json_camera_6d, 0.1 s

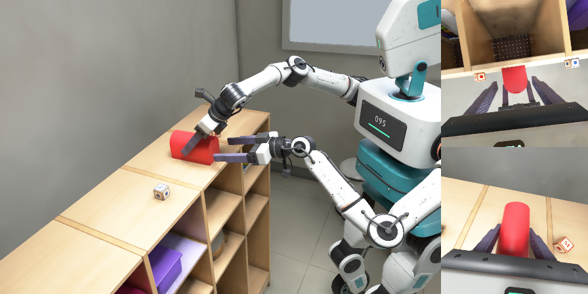R -98 -6 1178, -52 55 66, 43 -50 75, 74. L 14 7 1125, -86 3 51, -43 49 -76, 96. Camera 639, -8 -85 -52
{"right": {"position": [-0.098, -0.006, 1.178], "rotation": [-0.738, -0.674, -0.023, 0.430, -0.496, 0.754], "gripper": 0.074}, "left": {"position": [0.014, 0.007, 1.125], "rotation": [0.272, 0.870, 0.411, -0.427, 0.492, -0.759], "gripper": 0.096}}

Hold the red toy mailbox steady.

{"right": {"position": [-0.100, -0.010, 1.179], "rotation": [-0.738, -0.674, -0.023, 0.430, -0.496, 0.754], "gripper": 0.064}, "left": {"position": [0.014, 0.007, 1.125], "rotation": [0.272, 0.870, 0.411, -0.427, 0.492, -0.759], "gripper": 0.096}}
